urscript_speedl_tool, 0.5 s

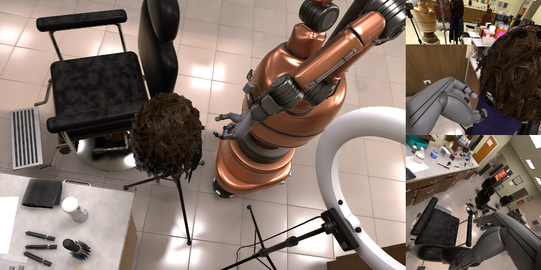R 39 656 863, 0 100 0, -98 0 22, 81, tips 13 -10 103, 18 89 104, 3 90 105, -11 90 102. L 145 808 434, -74 59 33, 10 -39 91, 15, tips 12 -20 104, 13 -59 105, 5 -37 62, -8 -34 56. Camera 2078, 11 89 44, 99 -13 0

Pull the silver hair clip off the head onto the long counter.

speedl(in_tool([0.000, 0.000, 0.000, 0.00, 0.00, 0.00]), a=5) # right
rq_move(0) # right
set_thumb([0.000, 0.000, 0.000]) # right
set_index([0.000, 0.000, 0.000]) # right
set_middle([0.000, 0.000, 0.000]) # right
set_ring([0.000, 0.000, 0.000]) # right
speedl(in_tool([0.008, -0.006, 0.003, 0.03, 0.39, -0.60]), a=5) # left
rq_move(206) # left
set_thumb([0.000, 0.000, 0.000]) # left
set_index([0.000, 0.000, 0.000]) # left
set_middle([0.000, 0.000, 0.000]) # left
set_ring([0.000, 0.000, 0.000]) # left
